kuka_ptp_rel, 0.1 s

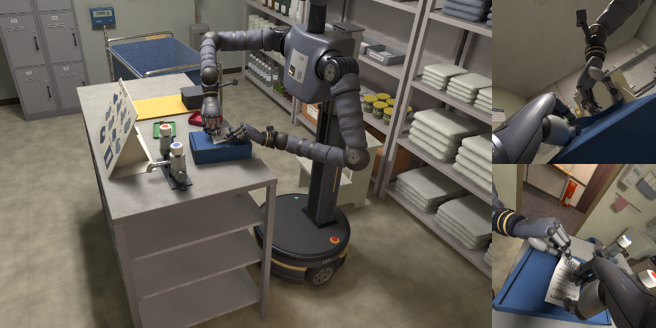R joints 85 31 -97 102 86 -44 7, 491 16 940, -10 4 -99, 42 91 0, 31, tips 15 24 124, 21 70 125, 4 70 125, -12 70 122, -28 73 109. L joints 6 42 -54 121 97 45 -73, 479 97 939, 87 -26 -41, -39 11 -91, 0, tips 16 -41 124, 17 -52 125, 6 -45 63, -10 -43 56, -22 -42 51. Torso joints 706. Base. Camera 1022 1409 1748, -36 -76 -55, -91 42 2

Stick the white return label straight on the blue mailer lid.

R: GRIP(30.8)
L: PTP_REL {A1 -0.27, A2 -1.18, A3 0.10, A4 -0.11, A5 0.39, A6 1.15, A7 -1.70}
